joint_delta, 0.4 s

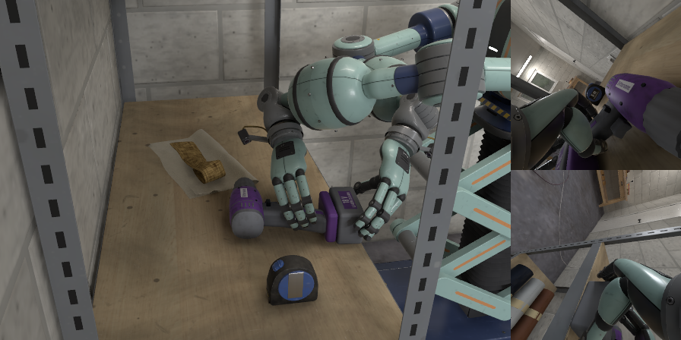R joints 82 -11 -92 88 31 -64 13, 494 274 33, 67 -7 -73, 12 99 1, 96, tips 15 -19 119, 21 109 123, 4 113 121, -12 114 118. L joints 102 17 -122 71 73 -113 114, 603 273 33, -26 39 -88, -31 -90 -30, 37, tips 15 -19 124, 21 -68 125, 4 -72 125, -12 -75 121. Torso joints 121. Camera 803 1014 534, -15 -87 -47, -99 16 0

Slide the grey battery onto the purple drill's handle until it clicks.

R535504524563525438523499t500500500i500503497m500501500r500500500 L500498500497500497501485t507460486i499523492m500511497r500506499
